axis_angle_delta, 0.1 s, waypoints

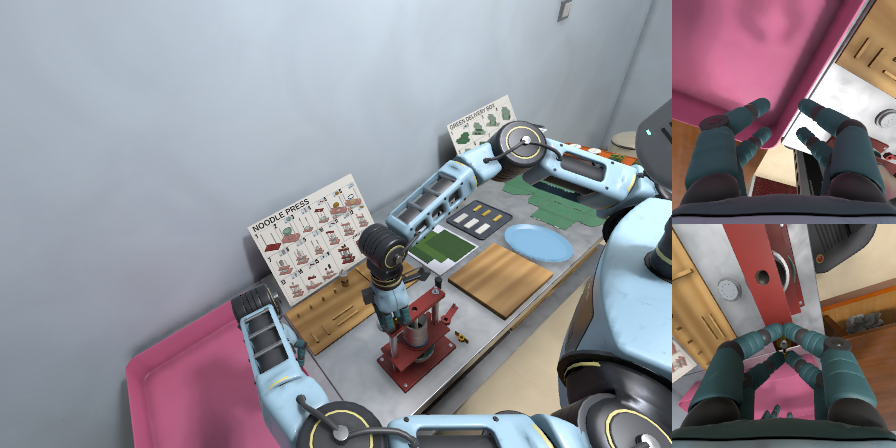R 417 128 225, -1 0 -100, -85 53 1, 0, tips 18 -8 130, 19 5 129, -19 7 131, -19 -5 130. L 564 330 175, 0 0 -100, 18 -98 0, 28, tips 18 22 131, 19 -22 131, -19 -23 131, -19 23 131. Base. Camera 161 458 832, 59 -53 -61, -75 -64 -17

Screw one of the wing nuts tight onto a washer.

right position: 0.1 0.1 0.1; rotation: -0.07 -0.02 -1.00 3.1; thumb: 0.0 3.0 -2.2; index: 0.0 -3.9 -3.6; middle: 0.0 -4.6 -4.5; ring: 0.0 4.2 -4.0
left position: 0.0 0.0 -0.1; rotation: 0.19 0.97 -0.13 0.6; gripper: 2.9; thumb: 0.0 0.0 0.0; index: 0.0 0.0 0.0; middle: 0.0 0.0 0.0; ring: 0.0 0.0 0.0
base: 0.0 0.0 0.0
